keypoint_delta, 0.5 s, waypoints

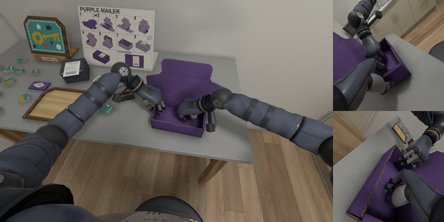R 87 586 379, 4 99 16, -97 0 26, 0, tips 11 40 121, 23 43 122, 6 51 125, -10 42 60, -21 40 54. L -48 558 401, 10 100 -2, -97 10 24, 4, tips 16 -38 123, 23 -57 124, 6 -57 124, -10 -44 56, -22 -42 51. Base. Camera 602, 0 81 59, 100 0 0

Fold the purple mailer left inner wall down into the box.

R502510500502500499502500499t502501500i505510503m499500500r500500500l500500500 L479500508547494487537488490t504466482i498514495m500511495r500501500l500500500 B500500500
